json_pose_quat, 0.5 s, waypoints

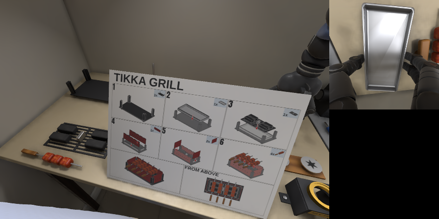R 700 -136 26, -1 0 -100, -6 100 0, 101, tips 0 -62 177, 15 61 178, -15 61 178. Base. Camera 128 37 441, 63 37 -69, 50 -87 -1
{"arm": {"position": [0.700, -0.136, 0.026], "rotation": [0.006, 0.030, -1.000, 0.000], "gripper": 0.101, "thumb": [0.000, -0.062, 0.177], "index": [0.015, 0.061, 0.178], "middle": [-0.015, 0.061, 0.178]}, "base": [0.000, 0.000, 0.000]}

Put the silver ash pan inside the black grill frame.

{"arm": {"position": [0.693, -0.138, 0.213], "rotation": [0.005, 0.031, -1.000, 0.002], "gripper": 0.086, "thumb": [0.000, -0.046, 0.177], "index": [0.015, 0.046, 0.178], "middle": [-0.015, 0.049, 0.178]}}
